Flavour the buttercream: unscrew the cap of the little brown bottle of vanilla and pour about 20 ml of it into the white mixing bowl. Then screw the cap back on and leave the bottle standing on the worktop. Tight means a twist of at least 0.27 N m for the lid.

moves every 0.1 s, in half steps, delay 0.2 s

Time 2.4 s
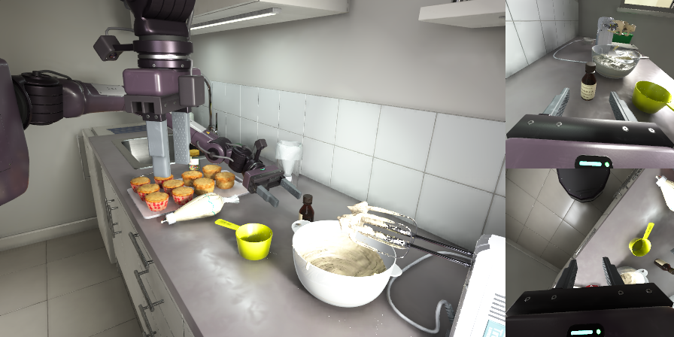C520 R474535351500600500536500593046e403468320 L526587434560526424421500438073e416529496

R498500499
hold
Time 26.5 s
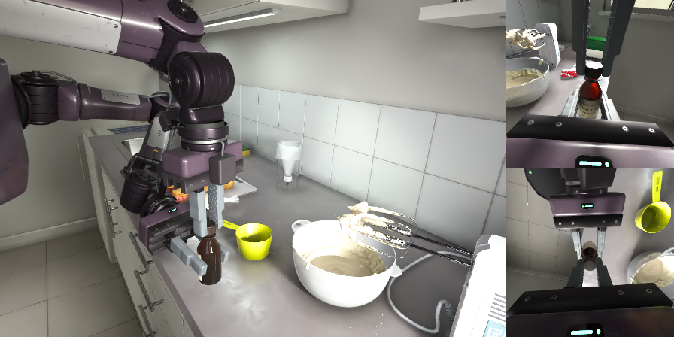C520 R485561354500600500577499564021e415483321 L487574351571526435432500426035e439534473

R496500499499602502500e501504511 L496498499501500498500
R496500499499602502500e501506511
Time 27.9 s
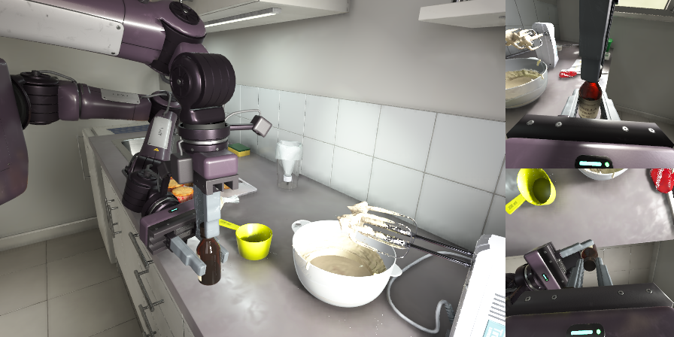C520 R485561354500600499552500414021e415482322 L487575351570526433431500428035e438534473

hold
hold
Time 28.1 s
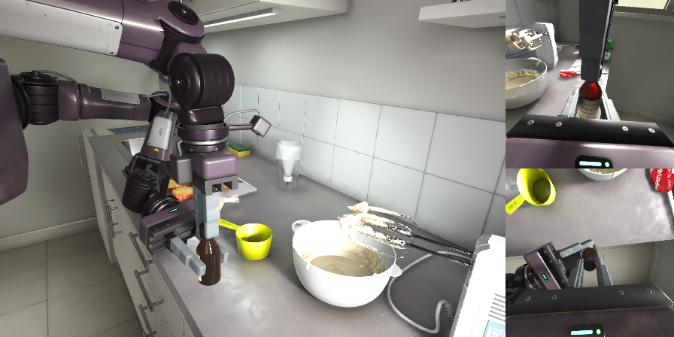C520 R484561354500600499552500414021e415482321 L487575351569526433430500428035e439534473

hold
R496498499
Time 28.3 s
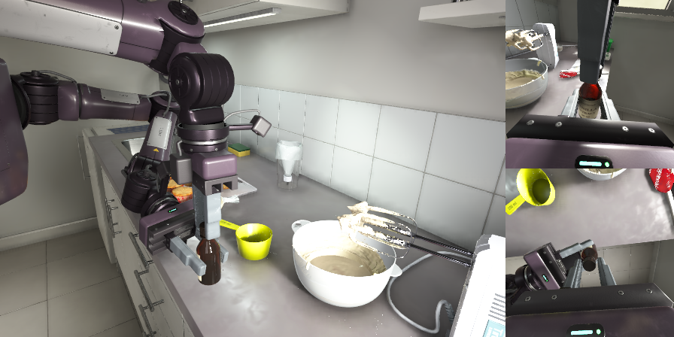C520 R485561354500600500551500414043e415483321 L487574351571526435432501427035e439534473

hold
R496494499
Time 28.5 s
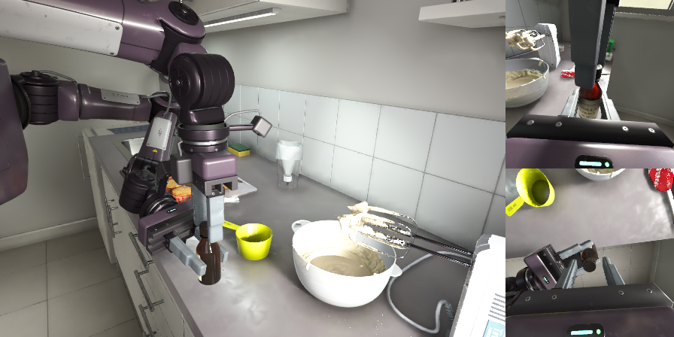C520 R485561354500600500550500413046e415483321 L487574351571526435432501426035e439534472

R496484499
R495470496501500496504
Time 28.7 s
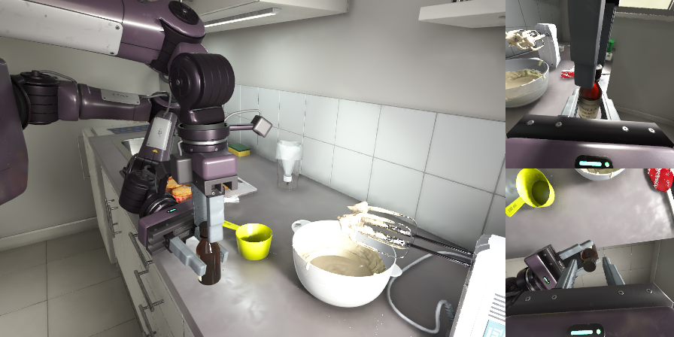C520 R485561354500600500550500413046e415483321 L487574351571526435432501426035e439534472

R489454494503500492500
R484446486504500487507 L501498504
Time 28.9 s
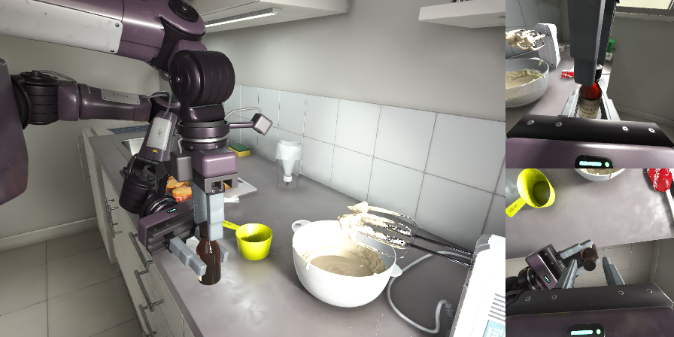C520 R485559354500600500550499413046e414481321 L487574351571526435432501426035e439534473

R479446480506500477500 L510498514
R475448479508500469508e453470406 L525498533500502500500
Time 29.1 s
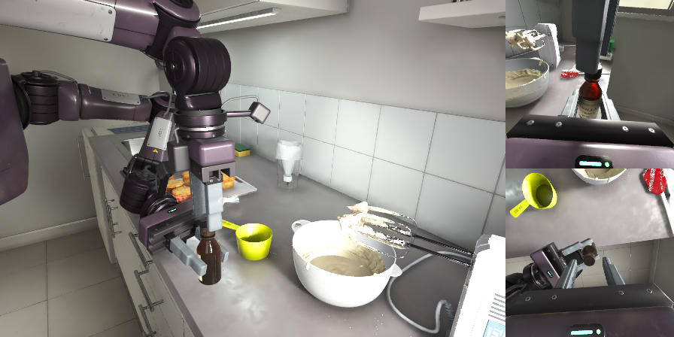C520 R484553354504600501550499413046e411478316 L488574351571526435432501426035e439534473

R473450480509500467500 L541498556500504500500
R475456485508500471500 L552500572500506500500
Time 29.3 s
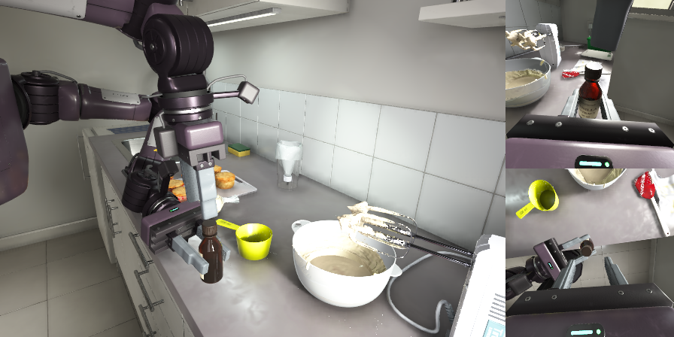C520 R482548351515599503549496413055e406474305 L489575354571526435432501427035e437533476

R484470491504500480500 L558500580498506499500
R491484495501500490500 L560500581498506499500
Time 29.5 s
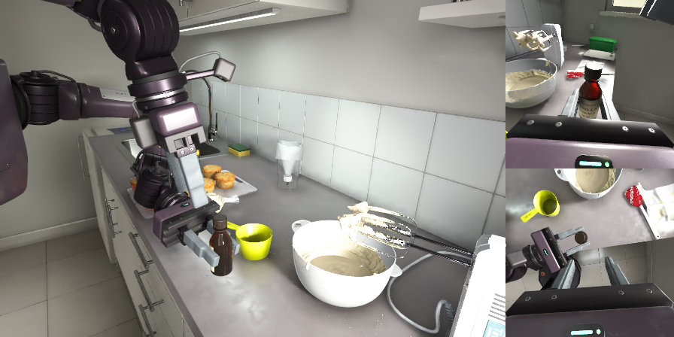C520 R479542349527596506548492413055e400472296 L495574361570526433431501428035e433532482

R497494497 L560500581500506500500
L558500580500506500500e477482524
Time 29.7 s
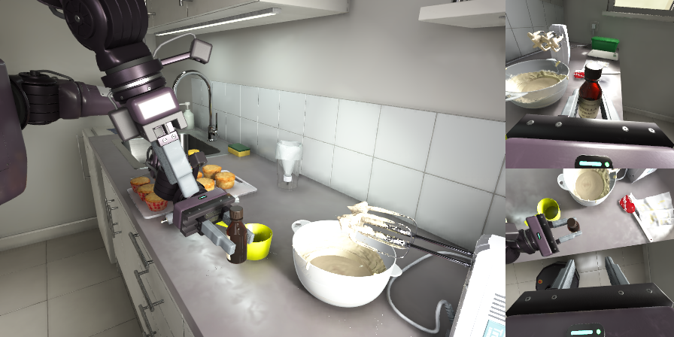C520 R478540348533594507548490413055e398472293 L501575370568525431429500429035e429530486

L558500580500506500500
L558498580
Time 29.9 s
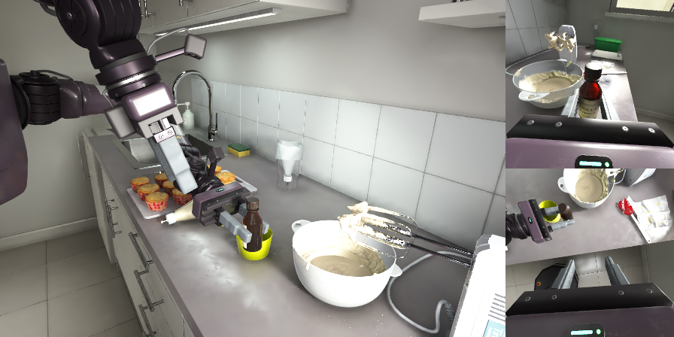C520 R478539348533594507548490413055e398472293 L508575379567525430427500431035e426528489

L556498578503504499500
R496498499 L556500578501506498500
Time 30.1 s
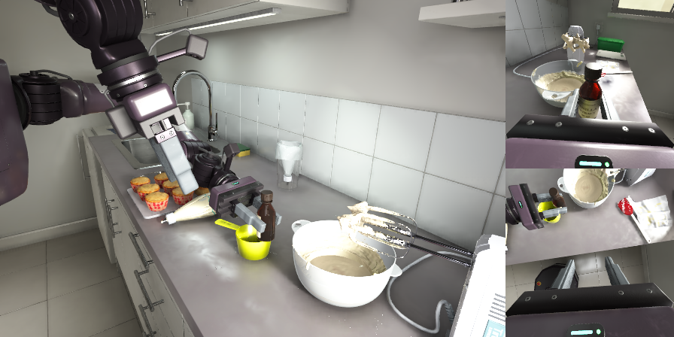C520 R478539348533594507548490413055e398472293 L515575388565525428426500433035e423528491

L556500578500506500500
L556502578500504500500
